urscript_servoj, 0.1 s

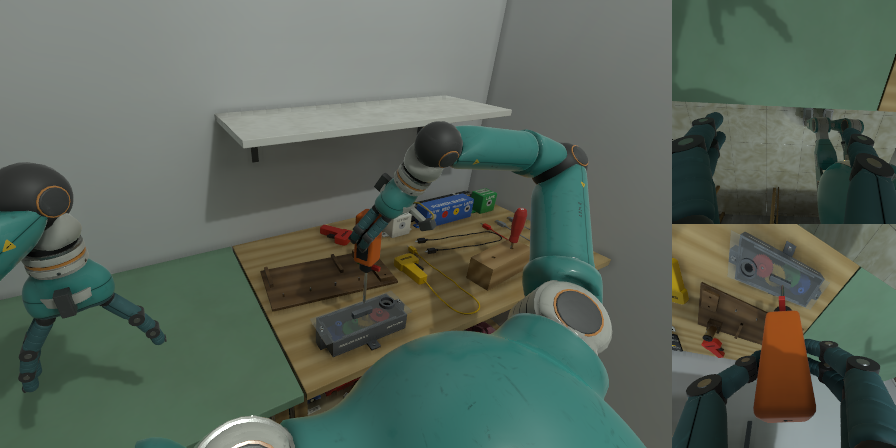R joints 149 80 -67 130 -73 85 151, 422 -106 255, 43 23 -87, -46 89 0, 35, tips 0 -26 145, 12 26 146, -12 26 146. L joints 155 112 -86 121 -60 112 -43, 361 361 221, 0 0 -100, 0 -100 0, 126, tips 0 75 145, 12 -74 147, -12 -74 147. Torso joints 292. Base. Camera -94 239 617, 78 -41 -48, -46 -89 2
servoj([2.5958, 1.3955, -1.1776, 2.2713, -1.2677, 1.4891, 2.6280]) # right
rq_move(184) # right
set_thumb([0.000, -0.026, 0.145]) # right
set_index([0.012, 0.026, 0.146]) # right
set_middle([-0.012, 0.026, 0.146]) # right
servoj([2.7088, 1.9494, -1.5052, 2.1093, -1.0406, 1.9600, -0.7578]) # left
rq_move(0) # left
set_thumb([0.000, 0.075, 0.145]) # left
set_index([0.012, -0.074, 0.147]) # left
set_middle([-0.012, -0.074, 0.147]) # left
set_torso([0.292])
set_base([0.000, 0.000, 0.0000])

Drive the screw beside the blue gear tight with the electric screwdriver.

servoj([2.5872, 1.2531, -1.1780, 2.2204, -1.3031, 1.4333, 2.5924]) # right
rq_move(214) # right
set_thumb([0.000, 0.008, 0.129]) # right
set_index([0.012, -0.003, 0.134]) # right
set_middle([-0.012, -0.003, 0.134]) # right
servoj([2.7079, 1.9511, -1.5060, 2.1107, -1.0408, 1.9584, -0.7587]) # left
